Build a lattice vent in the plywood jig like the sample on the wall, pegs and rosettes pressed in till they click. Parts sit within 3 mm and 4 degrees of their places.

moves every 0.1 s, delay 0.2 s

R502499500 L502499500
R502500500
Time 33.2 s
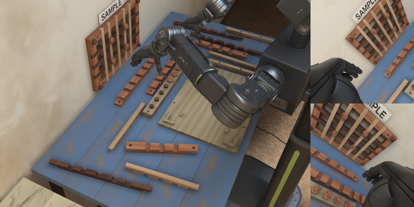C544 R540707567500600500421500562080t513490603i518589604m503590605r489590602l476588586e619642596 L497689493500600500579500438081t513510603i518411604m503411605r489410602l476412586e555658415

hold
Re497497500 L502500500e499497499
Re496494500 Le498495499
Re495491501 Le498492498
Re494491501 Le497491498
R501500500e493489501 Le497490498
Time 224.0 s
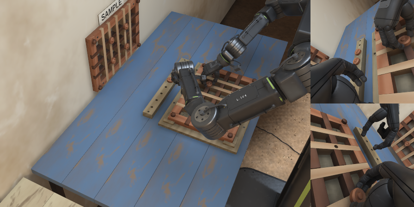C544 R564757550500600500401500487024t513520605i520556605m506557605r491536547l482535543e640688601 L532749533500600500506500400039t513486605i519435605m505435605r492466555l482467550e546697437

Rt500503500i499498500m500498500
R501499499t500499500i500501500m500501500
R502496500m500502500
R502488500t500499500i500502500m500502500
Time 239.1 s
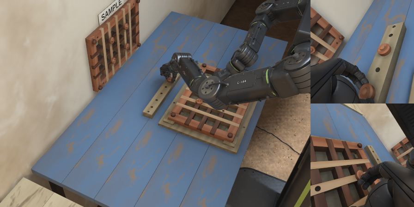C544 R569749525500600499401500487039t512513605i520565606m506565605r492534555l482533550e629694594 L521760561500600500550500413024t513479604i520443605m506443605r492466552l483467547e555699471

R489500543501500500500 L511471490500502499500r500500498
R483500559 L521467480500505500500r500499498l500500498
R474499568e514467523 L536473466500509500500t501490498l500499498
R466498570 L547483455500511500500t502488497i499507498m499505498r500499498
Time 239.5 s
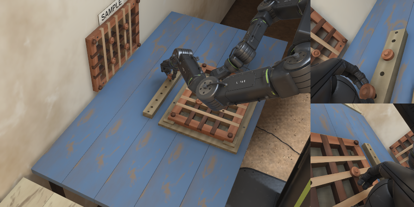C544 R568749531500600500401500486039t512513605i520565606m506565605r492534555l482533550e632690597 L522754560500600500549500413024t513480604i520443605m506443605r492467550l482467545e552698468

R457498568 L554493448500513499500t502487497
R450499565 L557498445500514499500r500499499l500499499e501508442
R446499561 L558500445500514499500t501487497e503505444
R445500558 L558500445499514499500
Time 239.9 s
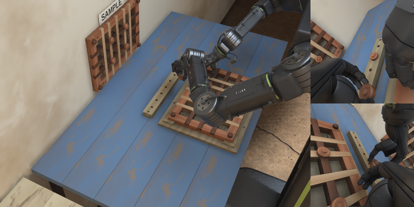C544 R557749555500600500401500486039t512513605i520565606m506565605r492534555l482533550e635680604 L535747548499600500540501408024t513480604i520443605m505444605r492465548l482466543e550701450

R450504550 L557500446499513498500
R457508541 L556500448499513498500
R472513527 L550500454499512499500
R485516514 L543500461499510499500
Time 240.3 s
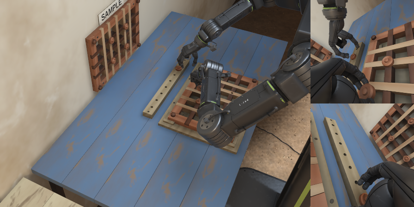C544 R537750577501600499401500486039t512514605i520565606m506565605r492534555l482533550e623674602 L556747527499600501523501403024t513480604i520443605m505444605r492465547l482465543e552703427

R495512505 L532501470499508499500
L523501479
L513500488500503499500
R501501499
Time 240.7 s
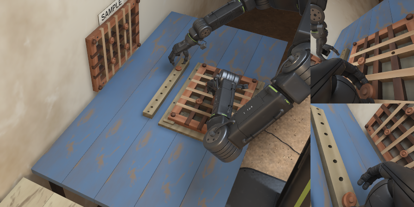C544 R531754582500600500401500486039t512514605i520565606m506565605r492534555l482533550e619676599 L570747515500600500512500401024t513480604i520443605m505444605r492465547l482465543e555702418

L503500498500501500500
hold
hold
hold
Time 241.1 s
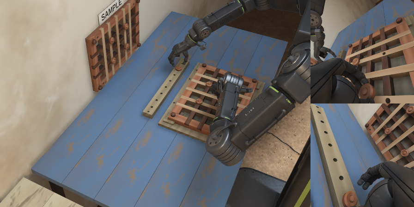C544 R531755583500600500401500486039t512514605i520565606m506565605r492534555l482533550e619676599 L572747513500600500510500401024t513480604i520443605m505444605r492465547l482465543e556702416

R502506498
R502513498e494505495
R502517498
R501516499
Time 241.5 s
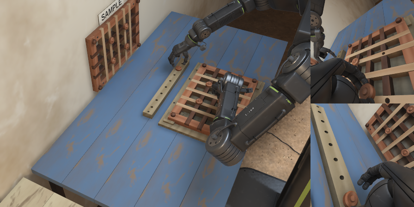C544 R532756582500600500401500486039t512514605i520565606m506565605r492534555l482533550e619676599 L572747513500600500510500401024t513480604i520443605m505444605r492465547l482465543e556702416

R502510499
hold
hold
Rt500503500i500496500m500497500
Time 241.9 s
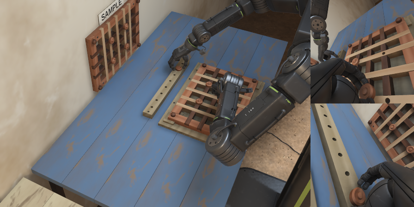C544 R532761582500600500401500486039t512514605i520565606m506565605r492534555l482533550e618679597 L572747513500600500510500401024t513480604i520443605m505444605r492465547l482465543e556702416

Rt500505500i500494500m500495500
Rm500495500
Rt500505500i500494500m500495500
Rt500504500i500493500m500495500
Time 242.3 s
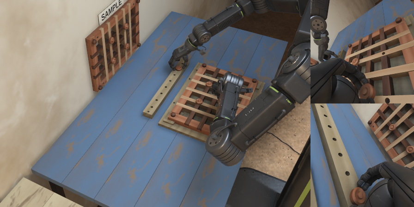C544 R532761582500600500401500486031t512517605i520562606m506561605r492534555l482533550e618679597 L572747513500600500510500401024t513480604i520443605m505444605r492465547l482465543e556702416

Rt500504500i500493500m500495500
Rt500499500i500492499m500499500
Ri500492499
Rt500505499i499496499m500497499
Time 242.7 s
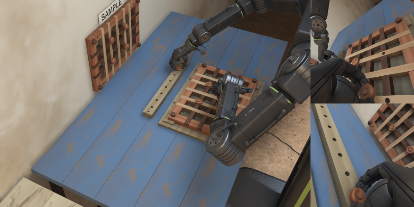C544 R532761582500600500401500486026t512519605i520557606m506558606r492534555l482533550e618679597 L572747513500600500510500401024t513480604i520443605m505444605r492465547l482465543e556702416

Rt501512498i499496499m499495499r500500499l500500499 Lt500487497i499508498r499499499
Rt502516496i499494498m499493498r500500497l500500498
Rl501500498
R501500500i499492498l501500498 L501499501t500491498i499506499m501503499
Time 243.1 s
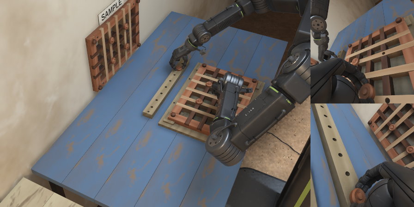C544 R532761582500600500401500486024t512519605i520556606m505557606r492534555l482533549e618679597 L572747513500600500510500401024t513480604i520443605m505444605r491464547l482465543e556702416

R501496499t501513497m500493497r500500498l501501498 L504499507
R501491499r500500498l500500498 L509499515
R501483499 L517500528
R502476499t500513497r500500498l500500498 L523500539e504517545
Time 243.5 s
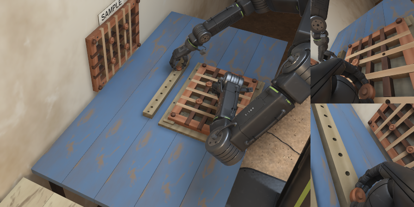C544 R532760582500600500401500486023t513520604i521555606m505556605r492534551l483533546e618678598 L573747515500600500510500401024t512480604i520443606m506443605r491464547l482465542e556703419

R506469493500496500500 L528500547
R512465485500491500500 L528500548t502490498m499504499
R522472470500483499500r499501498l500501498 L525506541t502488498i499507498m499505499
R529483458500476499500 L520511531t502487497i499508498
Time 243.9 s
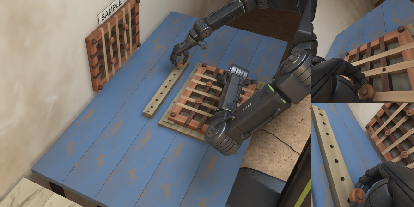C544 R533752581500600500401500484023t513520604i521555606m505556605r492534550l482533545e620675600 L580747527500600500510500401024t512480604i520443606m506443605r491464547l482465542e557708430

R531494455500475499500 L513516518
R528498459499477500500e505494504 L506515508m500505498
R522500468499482500500r500501499l500501499 L502510501
R516500477499487500500 L500505499
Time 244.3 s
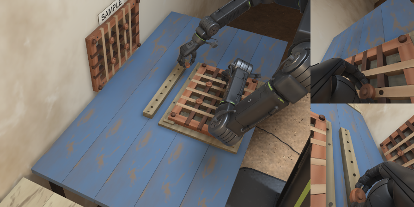C544 R541747569500600501408500461023t512520604i521555606m505556605r491535548l482534543e624671604 L586751537500600500510500401024t513480604i520443606m505444605r491464547l482465542e562713443

R509500487
Lt501491498i500506498m500503499
R502499497500499499500
hold
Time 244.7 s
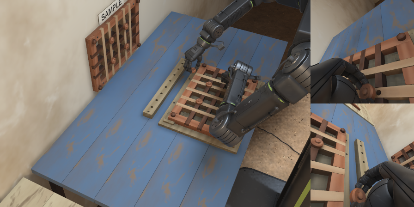C544 R546747562500600500415500448023t512520604i521555606m505556605r491535547l482535542e625670604 L586753538500600500510500401024t513480605i520443606m505444605r491464547l482465542e563714443

hold
hold
L502500499
L504501499
L506501500
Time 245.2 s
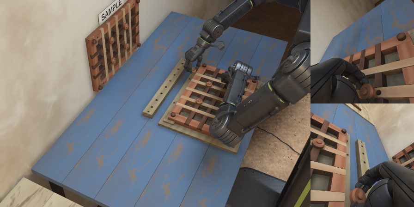C544 R546747562500600500415500448023t512520604i521555606m505556605r491535547l482535542e625669604 L586753538500600500510500401024t513480605i520444605m505444605r491464547l482465542e563714443

L507502500
L508502500
L507502499
L505503499
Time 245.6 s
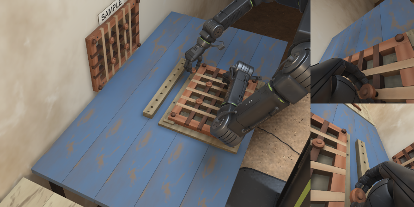C544 R546747562500600500415500448023t512520604i521555606m505556605r491535547l482535542e625669604 L588754538500600500510500401024t513480605i520444605m505444605r491464547l482465542e564714444

L503503499
L501503499
L501503499
L500503499
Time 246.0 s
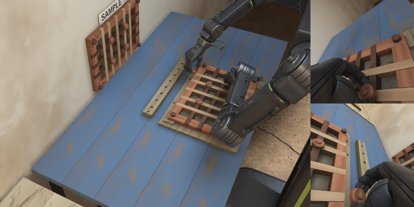C544 R546747562500600500415500448023t512520604i521555606m505556605r491535547l482535542e625669604 L589755538500600500510500401024t513480605i520444605m505444605r491464547l482465542e565715444

L501503499
L501504499
L501504499t502490498i498506499r500500501l500500501
hold
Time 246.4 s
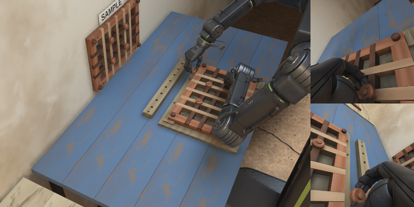C544 R546747562501600500415500448023t512520604i521555606m505556605r491535547l482535542e625670604 L589756538500600500510500401024t513480605i520444605m505444605r491464547l482465542e565715444

L500501499
hold
hold
L500500499t501493499i500504499m500502499
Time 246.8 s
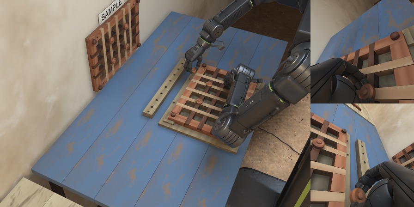C544 R546747562500600500415500448023t512520604i521555606m505556605r491535547l482535542e625670604 L589757538500600500510500401024t513480605i519443606m505444605r491464548l481465543e566715444

Lt500498500i500501500m500501500
L501499499t500501500i500499500m500499500
L501496498t500501500i500498500m500498500
L501487498t500502500i500498500m500498500
L501480496t500502500i500497500m500497500
